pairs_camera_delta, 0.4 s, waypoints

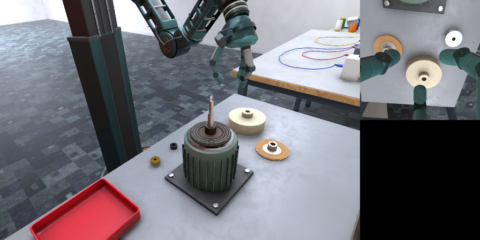R 153 -119 632, 5 85 52, -38 -47 80, 57, tips 0 -37 152, 32 18 152, -32 18 152. Base. Camera 1224, -5 -85 -53

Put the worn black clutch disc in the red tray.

position x=-64 y=+12 z=-104 rotation rx=+0.7 ry=+10.0 rz=+6.3 grip=-1 thumb thumb_x=+0 thumb_y=+1 thumb_z=+0 index index_x=+0 index_y=+0 index_z=+0 middle middle_x=-1 middle_y=+0 middle_z=+0 | base forward=+0 left=+0 turn_left=+0.0
